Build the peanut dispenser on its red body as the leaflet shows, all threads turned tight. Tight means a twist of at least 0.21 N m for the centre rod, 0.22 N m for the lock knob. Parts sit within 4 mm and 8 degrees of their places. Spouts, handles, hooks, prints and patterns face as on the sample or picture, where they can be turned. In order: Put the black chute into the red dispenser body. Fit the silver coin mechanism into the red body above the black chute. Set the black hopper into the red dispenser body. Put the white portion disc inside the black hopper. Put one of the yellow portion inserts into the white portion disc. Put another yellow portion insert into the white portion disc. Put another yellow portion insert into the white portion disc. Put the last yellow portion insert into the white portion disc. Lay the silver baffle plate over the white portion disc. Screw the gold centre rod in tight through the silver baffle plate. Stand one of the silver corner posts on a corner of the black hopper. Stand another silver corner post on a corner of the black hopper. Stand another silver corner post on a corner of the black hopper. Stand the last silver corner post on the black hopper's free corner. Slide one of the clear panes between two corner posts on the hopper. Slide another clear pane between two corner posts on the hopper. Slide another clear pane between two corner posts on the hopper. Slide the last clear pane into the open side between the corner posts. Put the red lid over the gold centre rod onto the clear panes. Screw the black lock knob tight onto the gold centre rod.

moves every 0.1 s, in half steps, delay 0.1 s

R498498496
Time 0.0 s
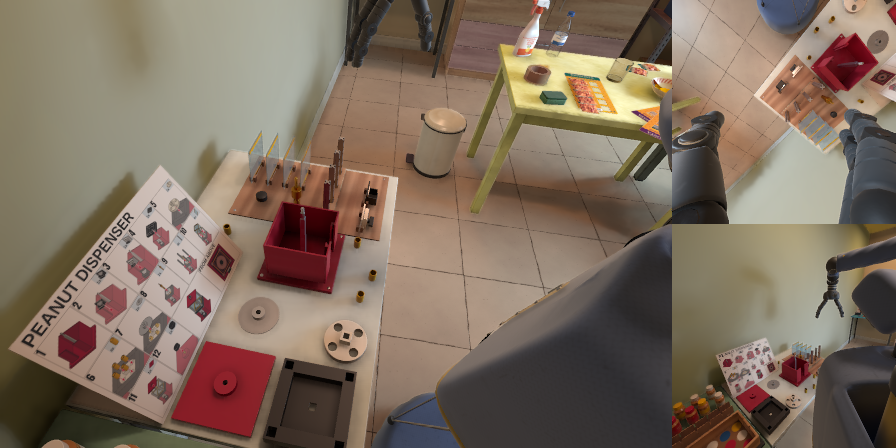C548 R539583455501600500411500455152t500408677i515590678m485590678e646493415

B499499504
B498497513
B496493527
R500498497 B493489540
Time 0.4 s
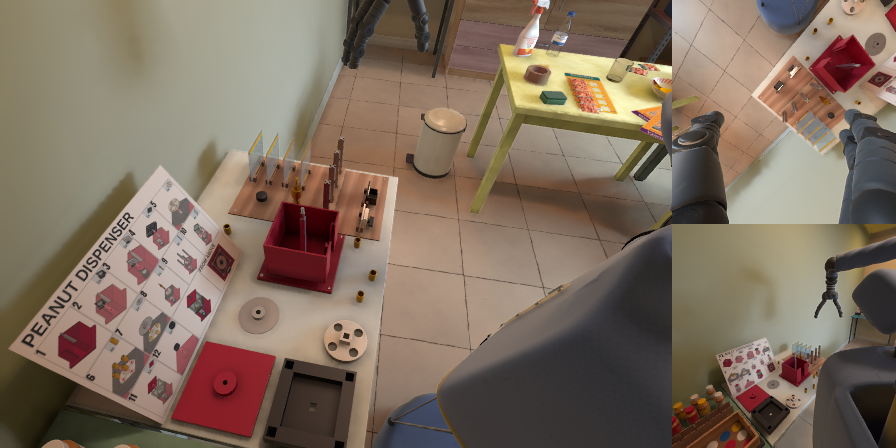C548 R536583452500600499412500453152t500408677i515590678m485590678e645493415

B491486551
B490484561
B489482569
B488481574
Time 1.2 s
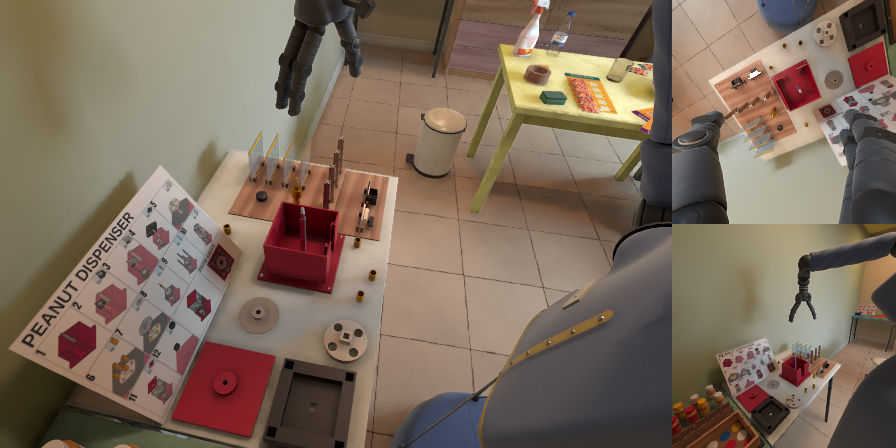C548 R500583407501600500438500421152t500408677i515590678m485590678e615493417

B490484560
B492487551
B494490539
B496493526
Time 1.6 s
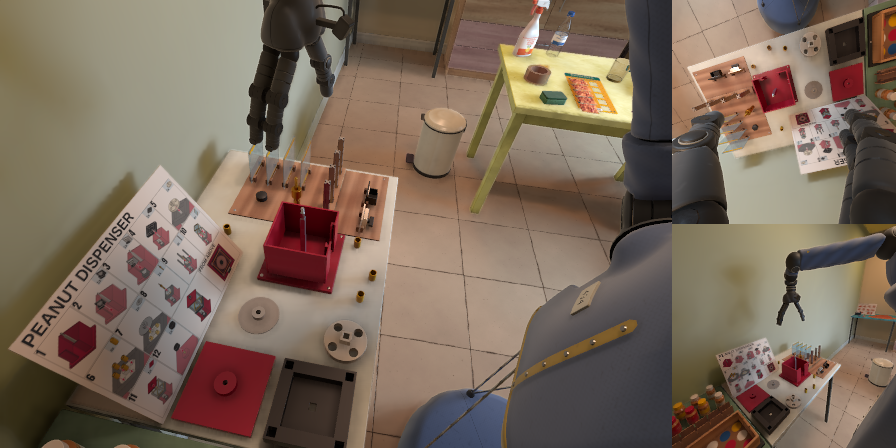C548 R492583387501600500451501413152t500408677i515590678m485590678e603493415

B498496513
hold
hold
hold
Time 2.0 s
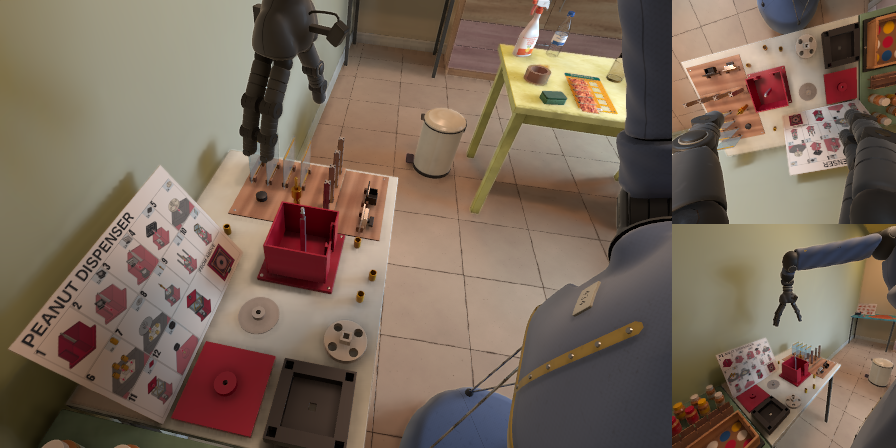C548 R491583385501600500453500412152t500408677i515590678m485590678e602493415

R510512507501492501500t500502500i500498500m500498500
R519528520501482501500t500511500i500489500m500489500
R532550540500470503500t500512500i500488500m500488500
R541568553500460506500t500511499i500489499m500489499e531530591
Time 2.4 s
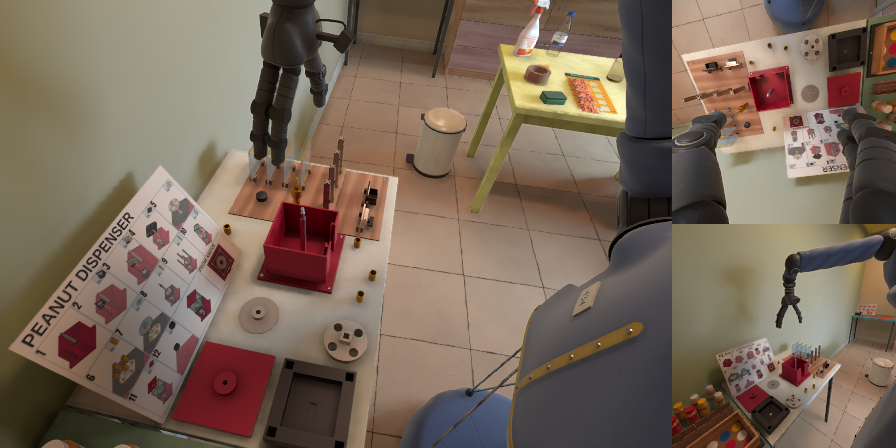C548 R494587388500600501461501408146t500415677i515583679m485583679e604493418

R547576559500454506500t500508499i500490499m500490499e532542602
R547576559503454506500t500506500i500489500m500489500e534540590
R547578556504454504500t500506500i500488500m500488500e531546591
R547574556504454504500t500506500i500488500m500488500e530554592
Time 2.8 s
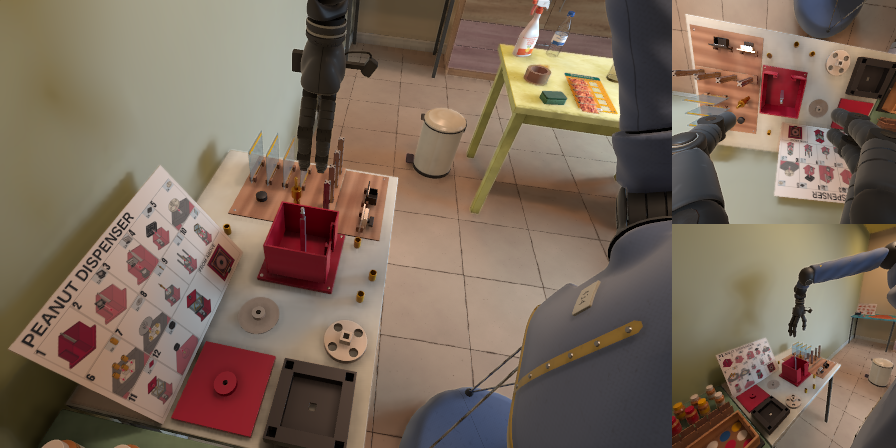C548 R503604401496600501494501400122t500425677i515570678m485570678e611500437

R547576559504454504500t500507500i500488500m500488500
R547578559504454504500t500508500i500488500m500488500
R547576556504454504500t500508500i500488500m500488500e535560583
R548576557504454504500t500509500i500488500m500488500e537568585
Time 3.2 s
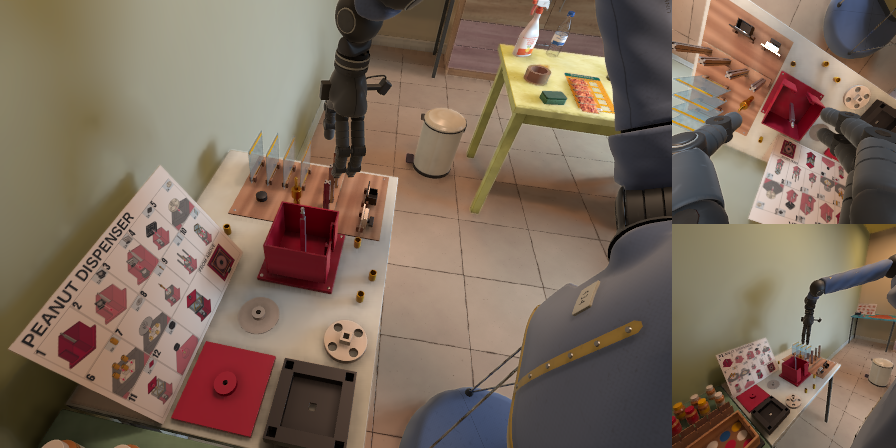C548 R513621414492600502529504404100t500434677i515556678m485556678e619510454

R545576560507456504500t500509500i500488500m500488500e539562573
R547576559507454504500t500510500i500495500m500495500e538576578
R547576556507454504500t500510500i500495500m500495500e543576574
R547578559507456504500t500510500i500496500m500496500e547570564
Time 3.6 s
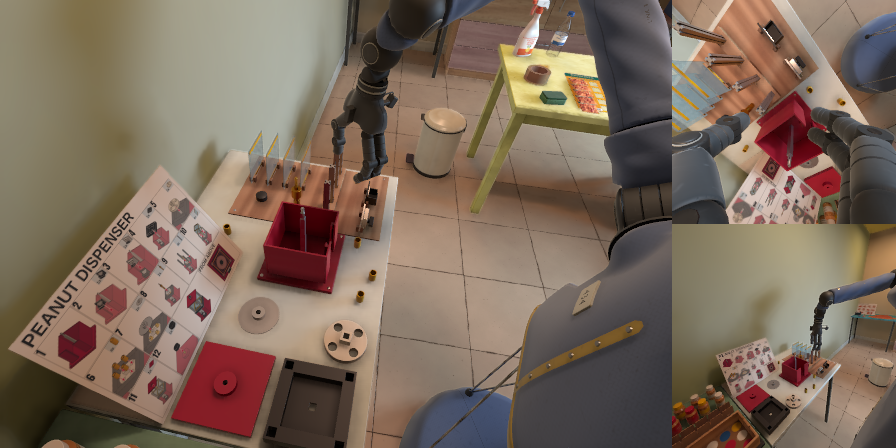C548 R523638428488599502559509420077t500445677i515545678m485545678e628525472

R547576559507454504500t500511500e549586569
R547576559509454502500t500505499i500495499m500495499e548590566
R547576559510456504500t500502500i500499500m500499500e556576554
R547574559510456504500t500504500i500497500m500497500e563582552
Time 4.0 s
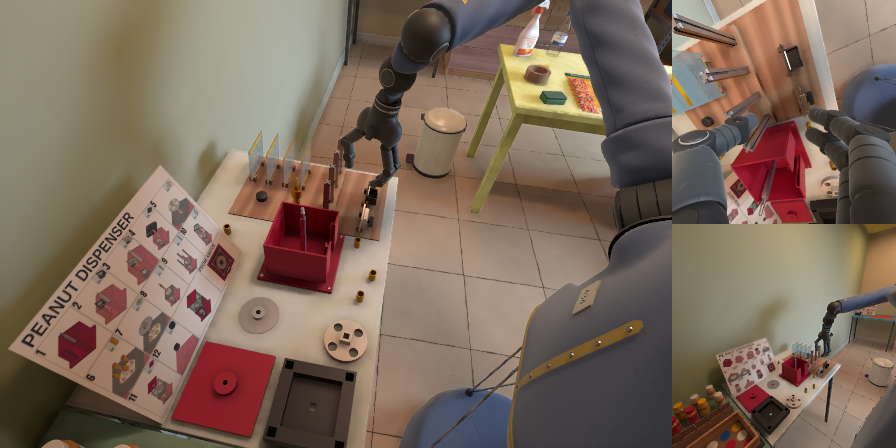C548 R533655441485599502583514445063t500455676i515540678m485540678e639542485

R548570560510456504500t500511498i500493499m500493499e568598553
R547566559510458504500t500502500i500499500m500499500e569588544
R533556544507468504500t500499500i500503500m500503500e552560526
R521546525506480503500t500496501i500505501m500505501e531542517
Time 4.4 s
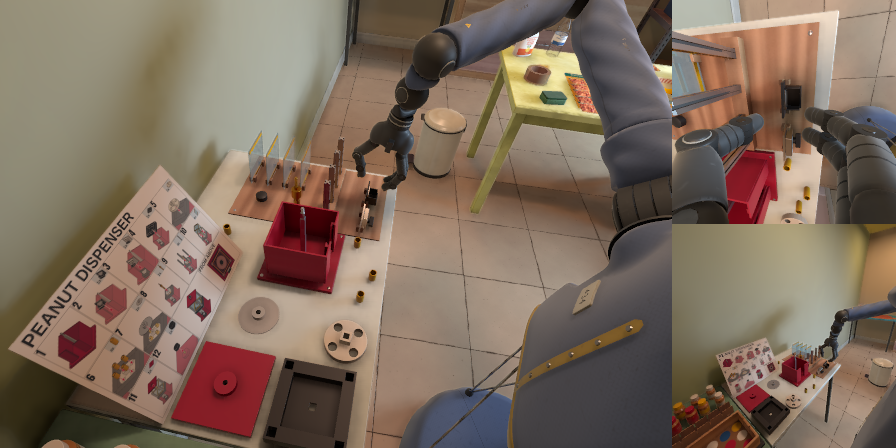C548 R542671454481598503595519475053t500460676i515537677m485537677e653559496

R509536511e511544515
R503526503e501546514
R501516499501500499500e498536511
R500502497e500516506
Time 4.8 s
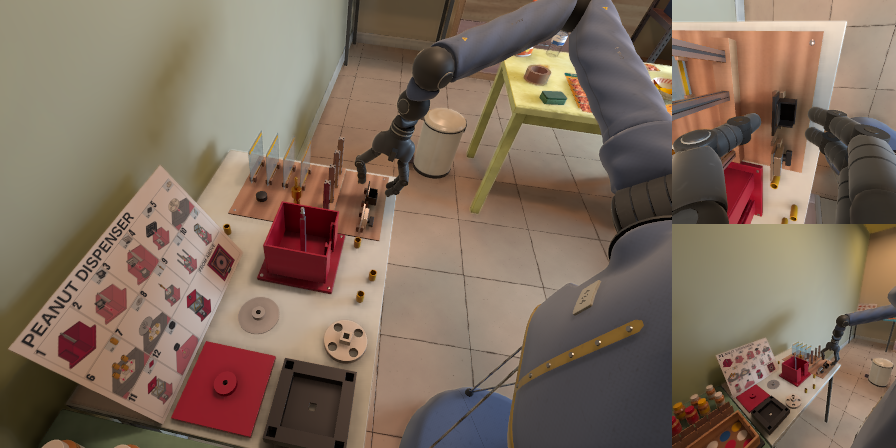C548 R544679457480598504596520481060t500458676i515541678m485541678e656568499

Re503506503
hold
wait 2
R500496497
R500494494
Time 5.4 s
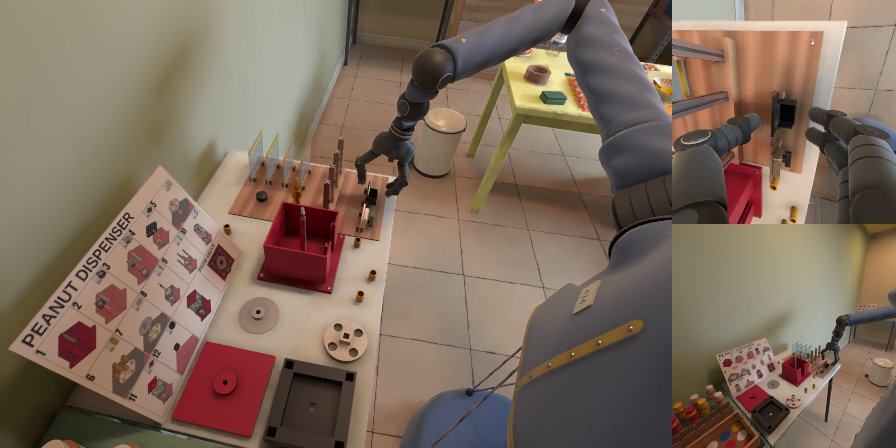C548 R544679457480598504596520481060t500458676i515541678m485541678e655570499

hold
hold
hold
R497508497t500505500i500495500m500495500
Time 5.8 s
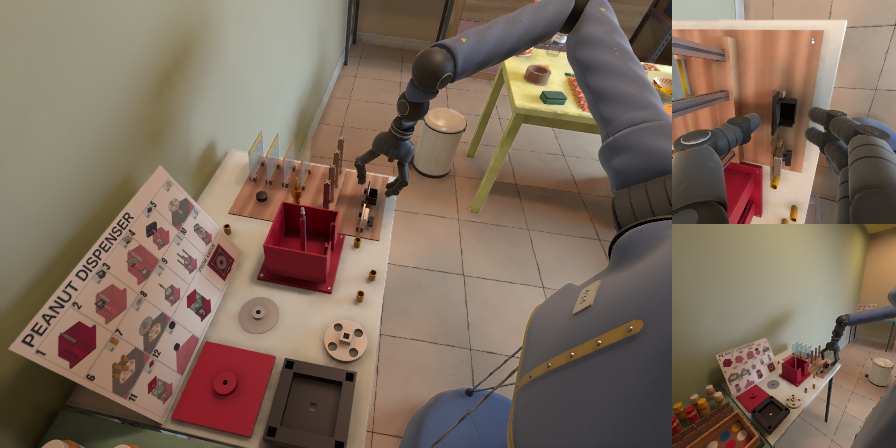C548 R544678456481598504596520481060t500458676i515541678m485541678e655569499

R494522497500500503500
R494534497i500495500m500495500
R497538497t500505500i500495500m500495500
R497534497t500505500i500495500m500495500
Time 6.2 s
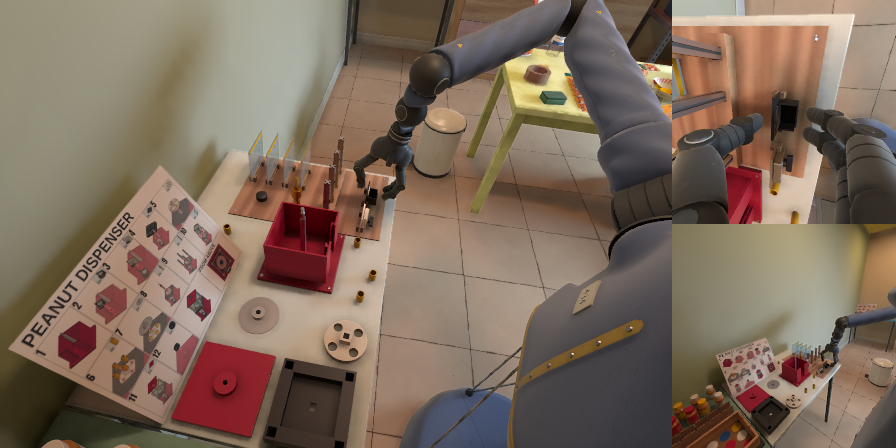C548 R543683456480598504596521481052t500462676i515537678m485537678e654572500

R500526497t500505500i500495500m500495500
R500514497t500505500i500495500m500495500
Rt500505500i500495500m500495500
Rt500505500i500495500m500495500
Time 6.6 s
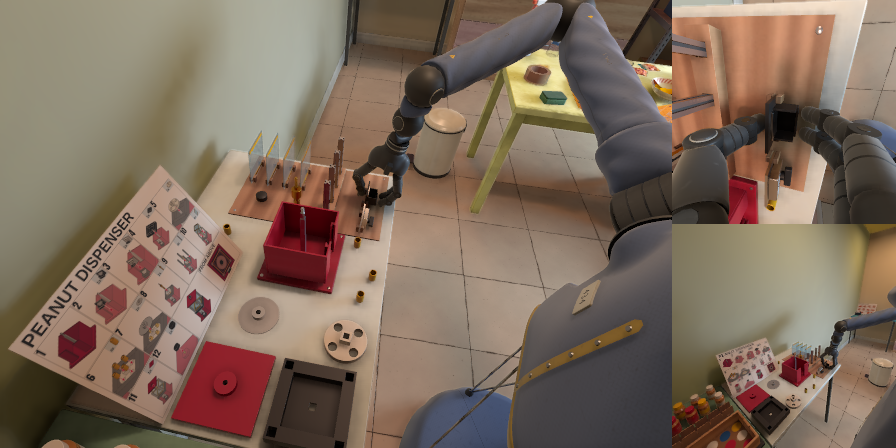C548 R542689456479598504596521481040t500468676i515530678m485530678e652575501

Rt500505500i500495500m500495500
Rt500505500i500495500m500495500
Rt500502499i500498499m500498499
Rt500506498i500495498m500495498
Rt500510496i500492497m500492497
Rt500511496i500491497m500491497
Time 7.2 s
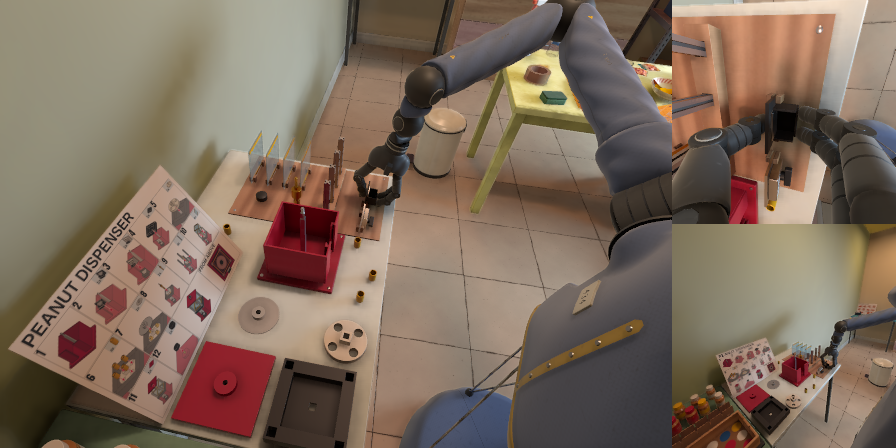C548 R542689456479598504596521481032t500472676i515527678m485527678e652575501

Rt500511497i500491498
R501494499m500491498
R503480497
R501462496
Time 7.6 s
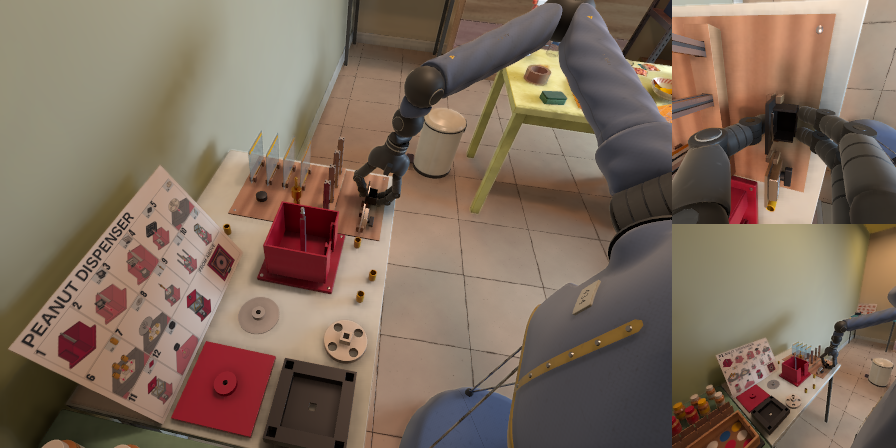C548 R542689456479598504596521481031t500473676i515526678m485526678e653574501

R498444487
R493432475501500499500
R482426454500500497500
R470424435500500494500
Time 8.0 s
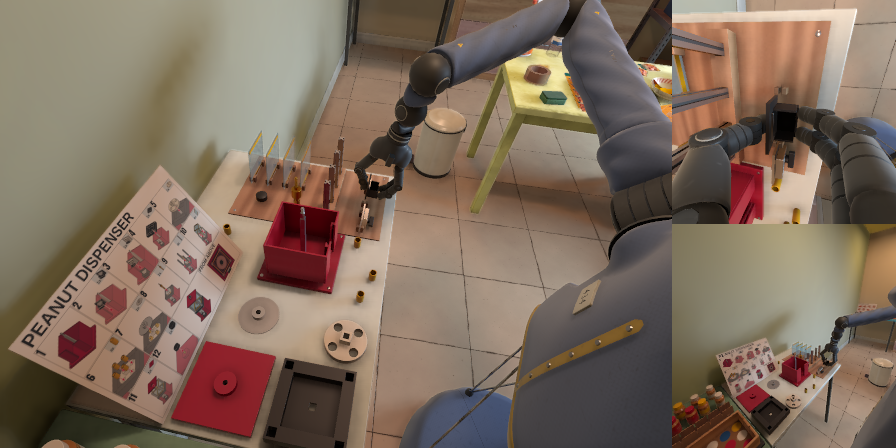C548 R542679454479598504596521481031t500473676i515526678m485526678e652571499

R464436421e429442474
R461448415498498496500e426444468
R458454410498498496500e421448466
R458460410e418456463
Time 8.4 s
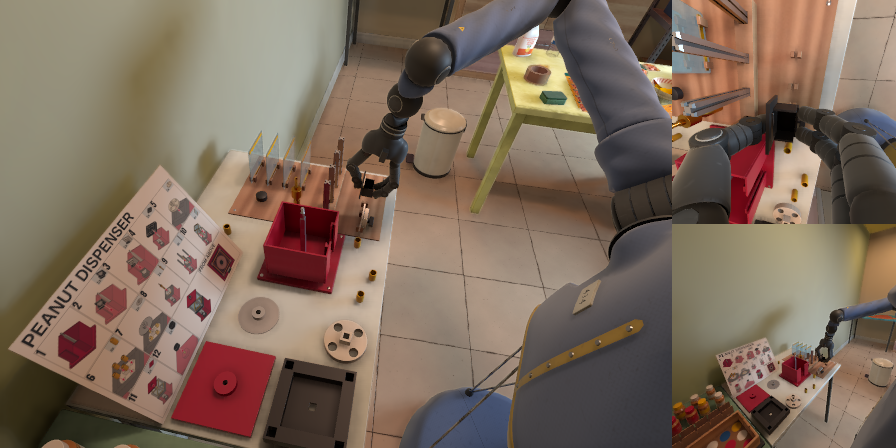C548 R533664436483598504597518482031t500473676i515526678m485526678e633555491

R457460407500500497500e417458460
R457460407e420460457
R456462406498500496500e420464454
R459466408e424468453
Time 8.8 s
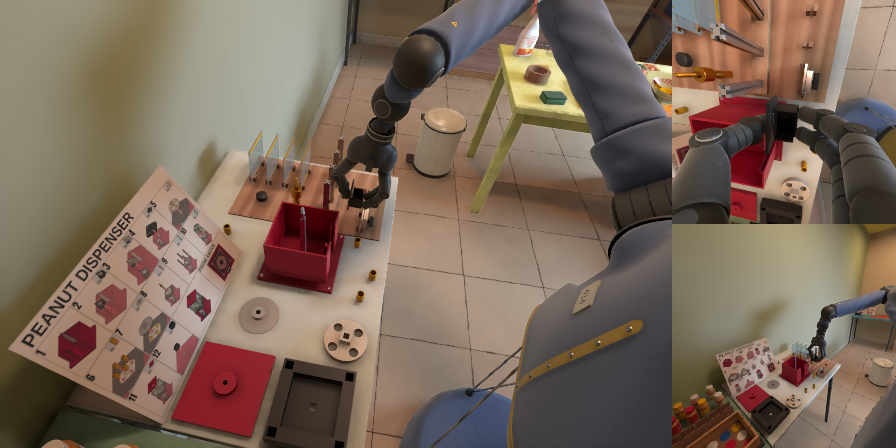C548 R525657419485599504597516481031t500473676i515526678m485526678e619547484

R461472413e430474452
R465484422499500499500e439482460
R476504449
R487520472
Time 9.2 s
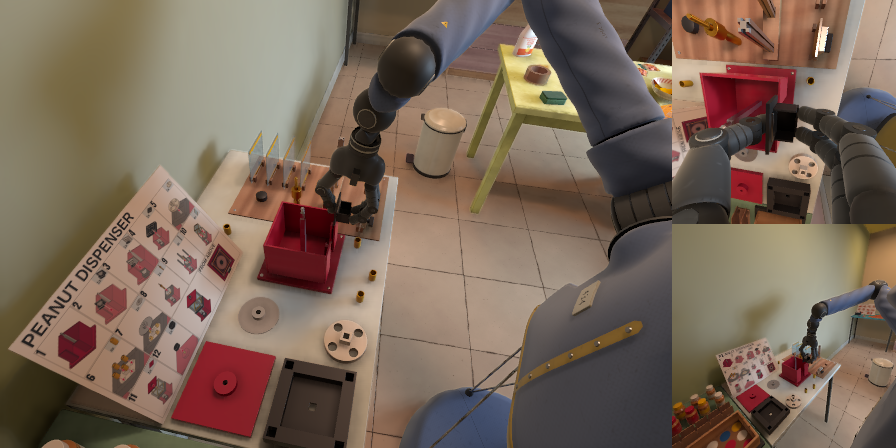C548 R517652401487599503597513481031t500473676i515526678m485526678e603540473

R497528489
R500524494
R501512496
hold
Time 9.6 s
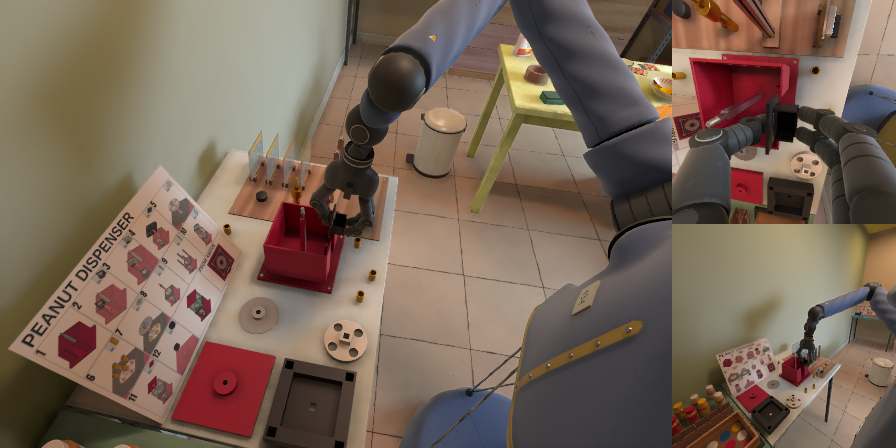C548 R515658398487599503597513481031t500473676i515526678m485526678e597542471

hold
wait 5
R501498499
hold
hold
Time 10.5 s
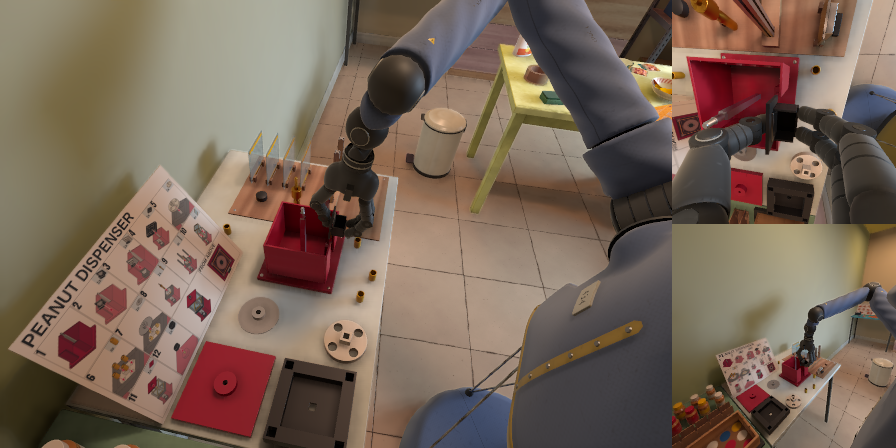C548 R515658398487599503597513481031t500473676i515526678m485526678e597543472

hold
R503500497
R500504497500500497500
R499506499
R499508499500500497500
R501508499
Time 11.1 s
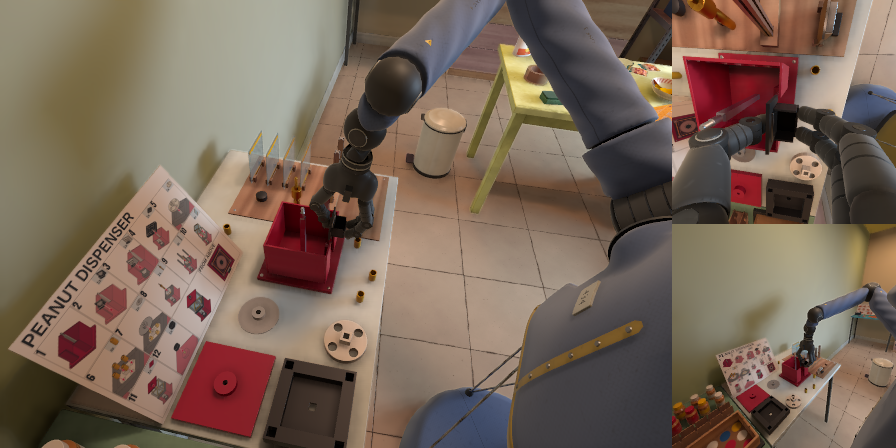C548 R515659398488599502597512481031t500473676i515526678m485526678e596543472

R501508499
R500508497
R500508497
R503510497
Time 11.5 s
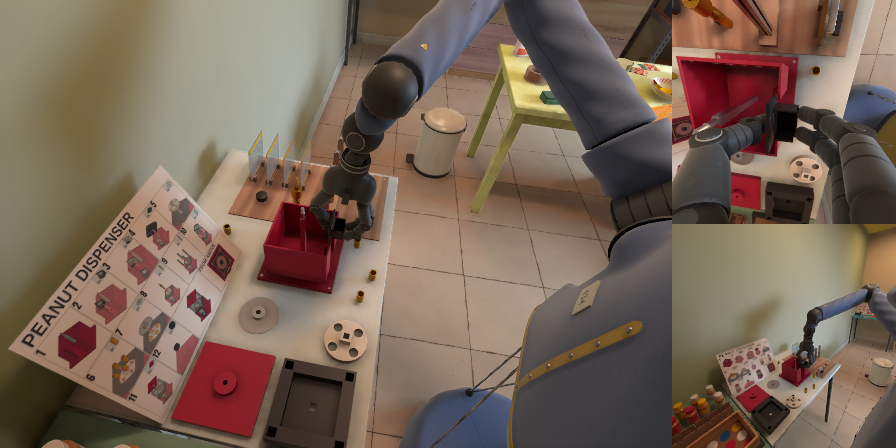C548 R515662398489599502598511481031t500473676i515526678m485526678e595545472

R503508497
R500504497
R501502499
hold
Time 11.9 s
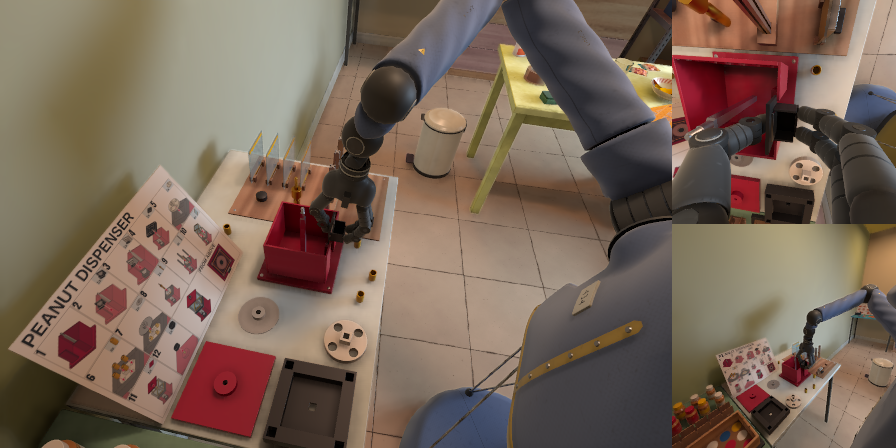C548 R515664398489599502598511481031t500473676i515526678m485526678e594546472

hold
R500514497500500497500e493508502
R500532497498500496500e485518502
R500548497498498496500e479530505
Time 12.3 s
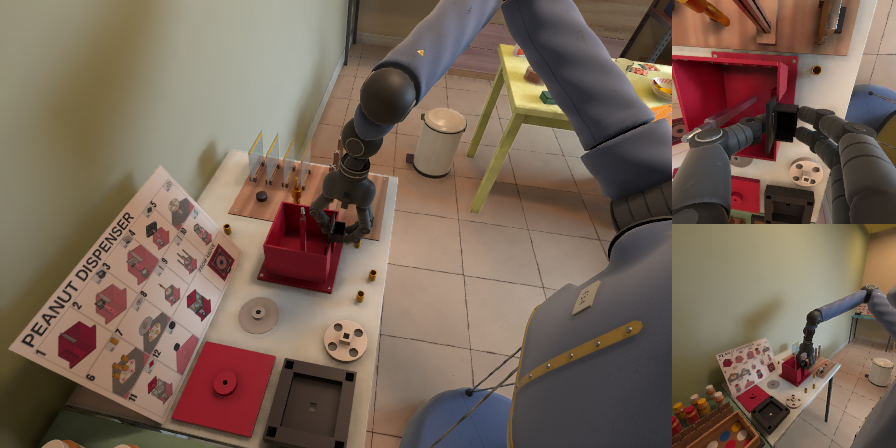C548 R515665398490599502598510481031t500473676i515526678m485526678e594546472

R500554497e478536507
R501556499e481540509
R503556497500500500500e479538505
R503552497
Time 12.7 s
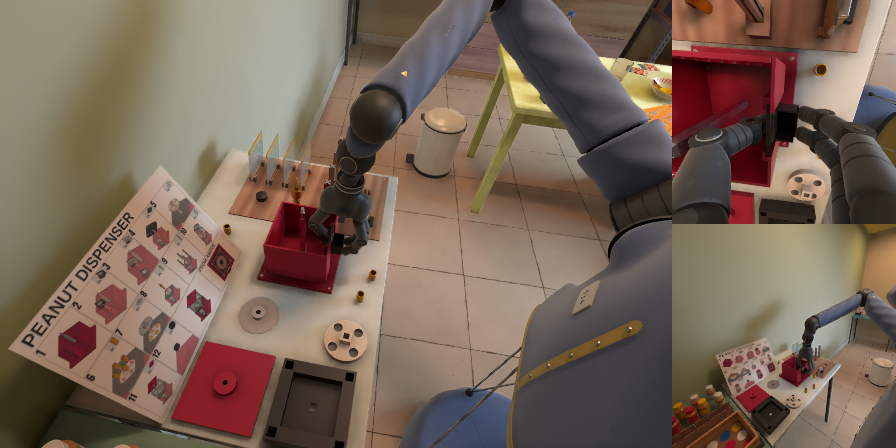C548 R515678398492600501598508482030t500473676i515526678m485526678e588554473

R503544497
R501532499
R501520499
Ri500490497m500491497
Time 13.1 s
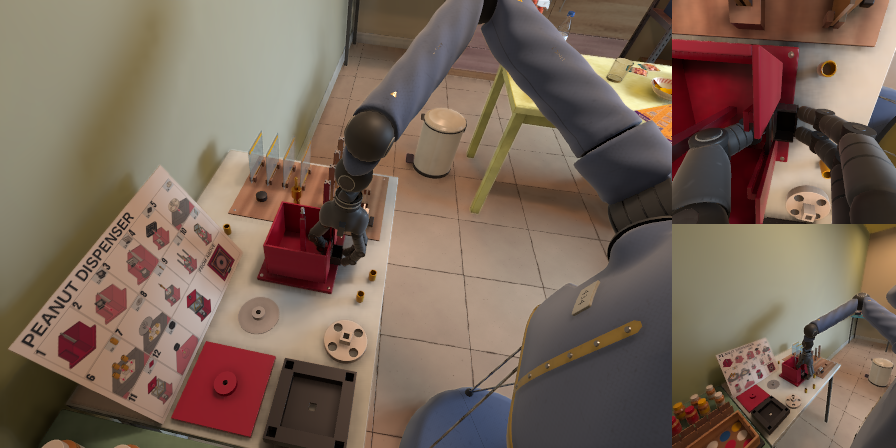C548 R515687398492600501598508481030t500473676i515526678m485526678e585559474

hold
hold
R500500497500502500500t500508498i500493498m500494498
R500498497500504500500t500503499i500498499m500498499
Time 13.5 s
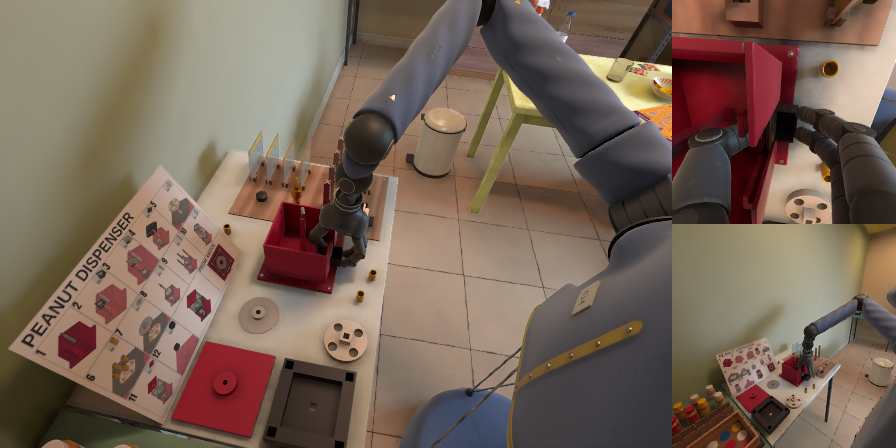C548 R515688398492600501598508481030t500473676i515526678m485526678e585559474

Rt500499500i500501500m500501500
R501492499t500498500i500502500m500502500
R501478499t500497500i500503500m500503500
R500460497t500496500i500504500m500504500
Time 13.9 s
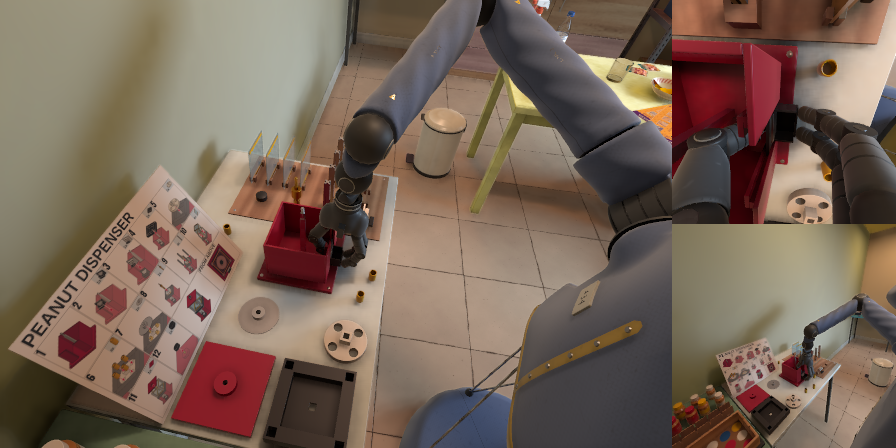C548 R515686398492600501598508480035t500470676i515528678m485528678e586559474

R500438497500498500500t500495500i500505500m500504500e521464495
R503418497500496500500t500497500
R503404500501498501500i500502500m500502500
R507402507503500503500
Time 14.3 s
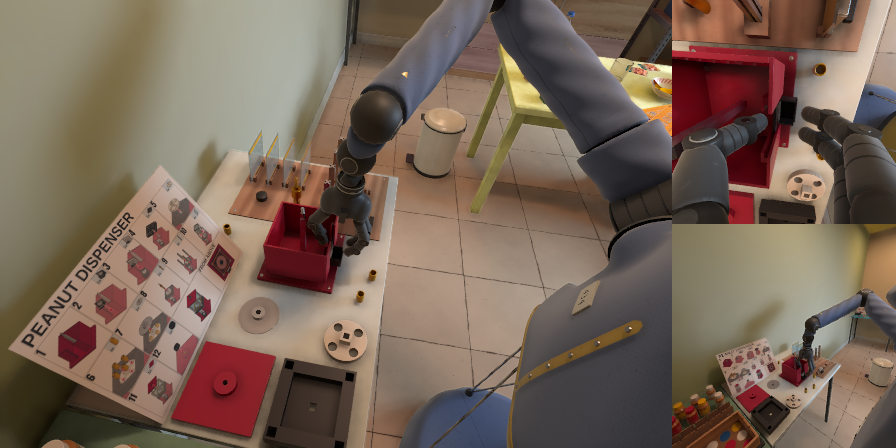C548 R515673398491600501598509481043t500466676i515532678m485532678e590552473

R524422533502500504500e569466517
R540446560502500504500e592484538
R552474580502500504500e600508551
R555494582500500503500e597524553
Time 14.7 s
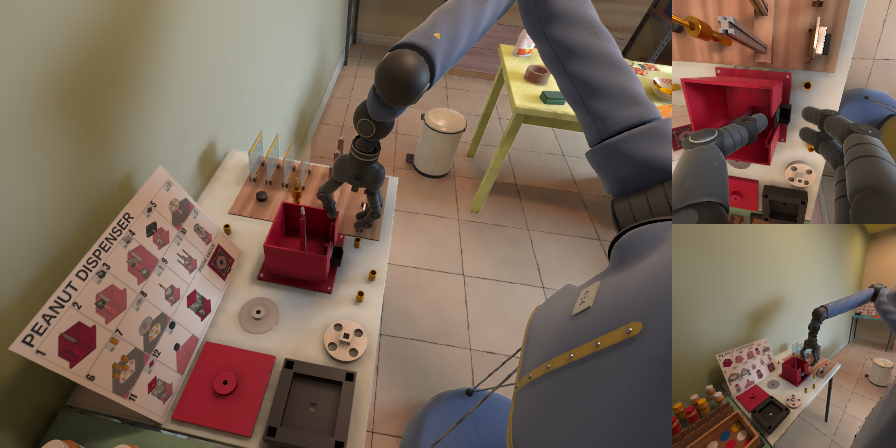C548 R521658407488599502597512481043t500466676i515533678m485532678e605544477

R555516580500500503500e592536554
R552532577503500503500e584544550
R546548566503500503500e569552544
R535558554503502503500e553556540
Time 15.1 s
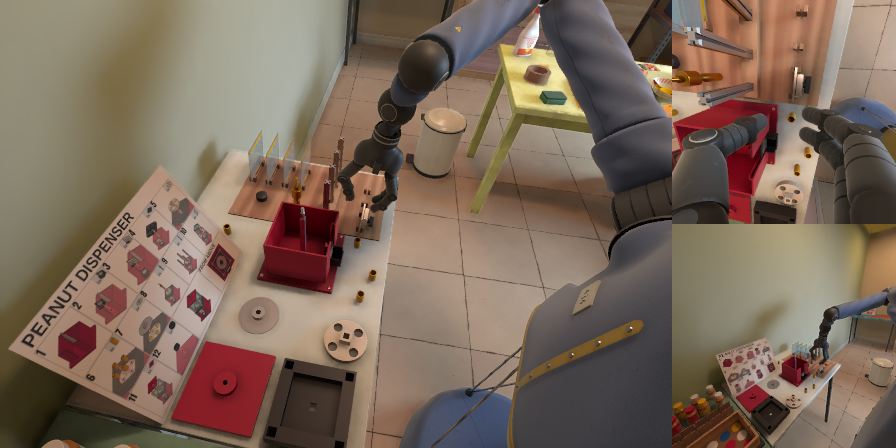C548 R532663425485599502597515482043t500466676i515533678m485532678e625551488

R523556534e528546528
R514548518501500501500e512536516
R506536505e503526511
R501526501e499520507
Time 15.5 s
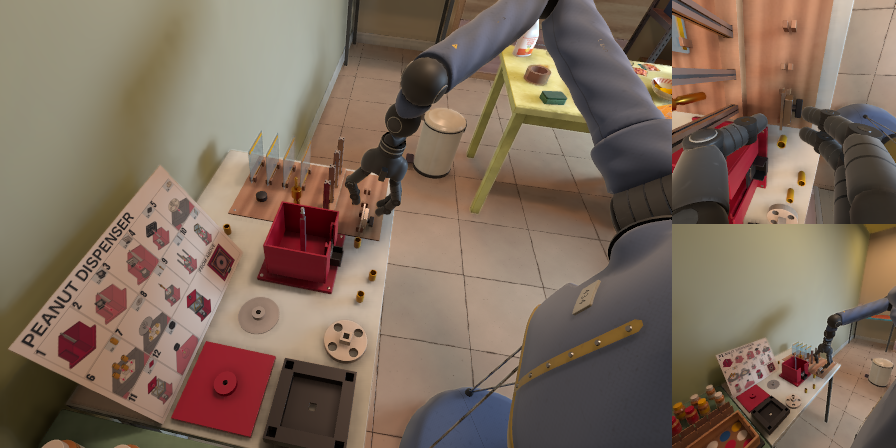C548 R537675432484599503597516481043t500466676i515533678m485532678e632560493

R499512499
R500502497
hold
hold
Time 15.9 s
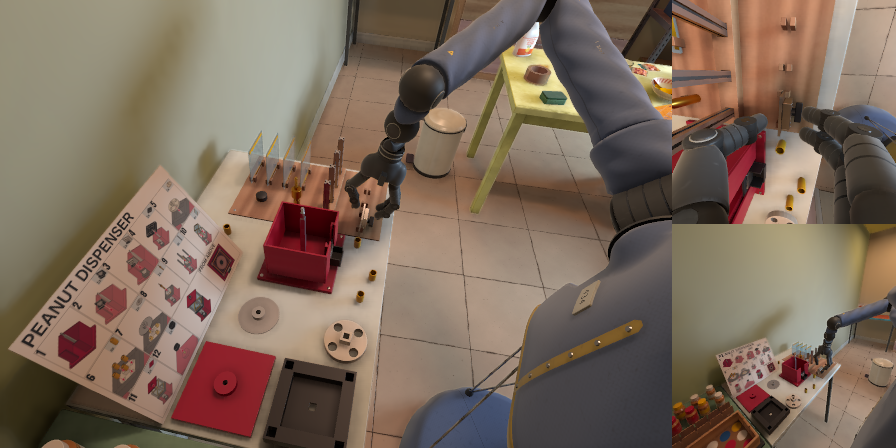C548 R536678432484599503597516481043t500466676i515533678m485532678e631562494

R500506497t500504500i500496500m500496500
R499514499t500505500i500495500m500495500
R499522499i500495500m500495500
R499526499t500505500i500495500m500495500
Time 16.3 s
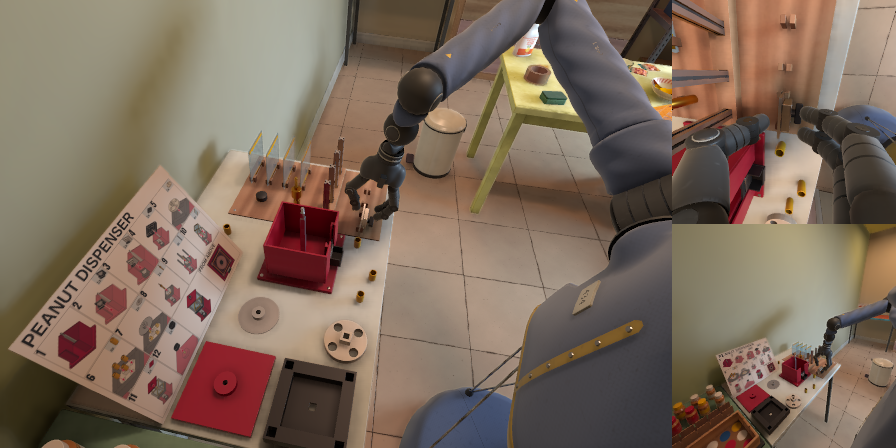C548 R536680432484599503597516481036t500470676i515529678m485529678e630563494

R500522497t500504500i500495500m500495500
R500514497t500504500i500495500m500495500
Rt500504500i500495500m500495500
Rt500504500i500495500m500495500
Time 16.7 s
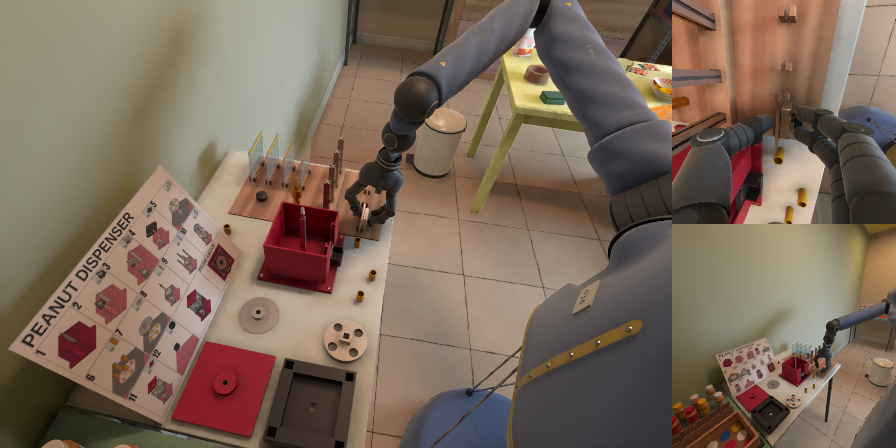C548 R536685432484599503597516481026t500475676i515524678m485524678e629566495

Rt500504500i500495500m500495500
Rt500504500i500495500m500495500
Rt500504500i500495500m500495500
Rt500504500i500495500m500495500
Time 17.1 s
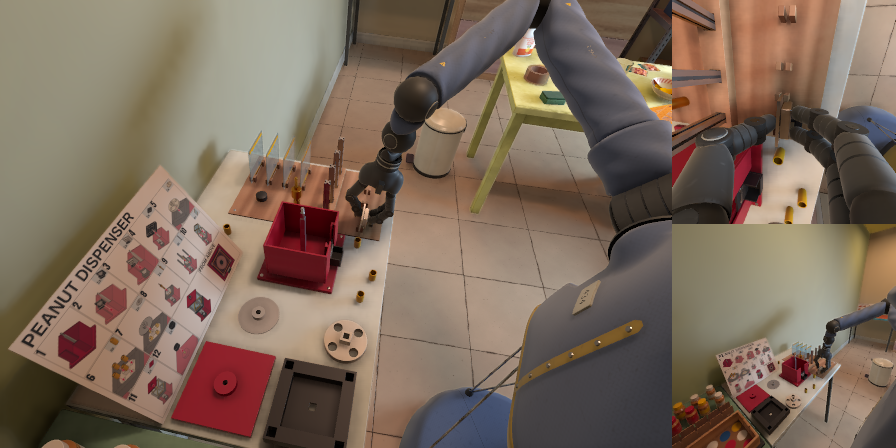C548 R536685432484599503597516481015t500480677i515518679m485518679e629566495

Rt500503499i500497499m500497499
Rt500509496i500493497m500493497
Rt500515493i500488495m500488495
Rt500516493i500487495m500487495
R500494497t500517493i500486495m500486495
R503480497
R501462496e514482497
R492446482e502468489
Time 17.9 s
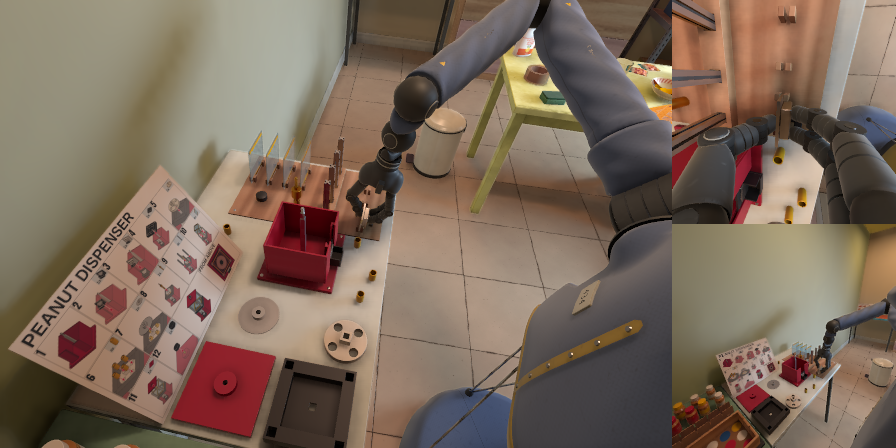C548 R536683432484599503597516481012t500482676i515517678m485517678e630564494

R480436466501500499500
R468428449500500497500
R459422441498500496500
R457420437500500494500e446442456
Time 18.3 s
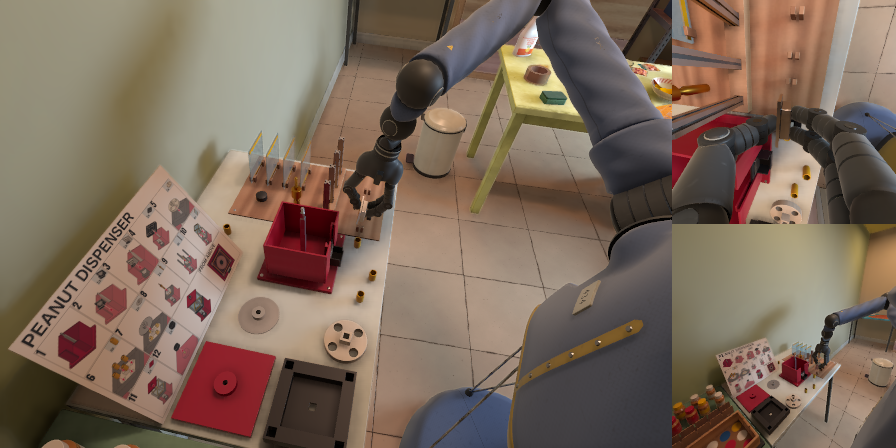C548 R532671426485599503597516481012t500482676i515517678m485517678e625556490

R457420434500500494500e445440450
R456424433e445448450
R453430430500500497500e442454450
R453452430498500496500e437466451
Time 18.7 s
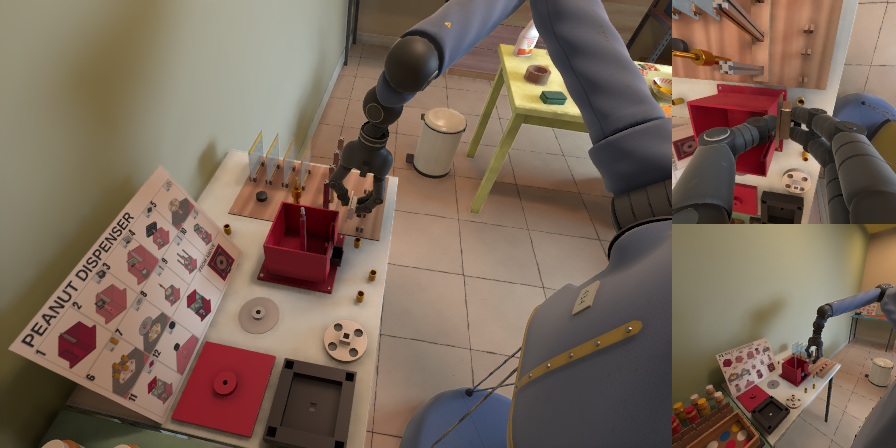C548 R523655413488599503597512481012t500482676i515517678m485517678e612543479

R454476431498500496500e434482454
R467504451e448500471
R483522471
R495526490500500500500
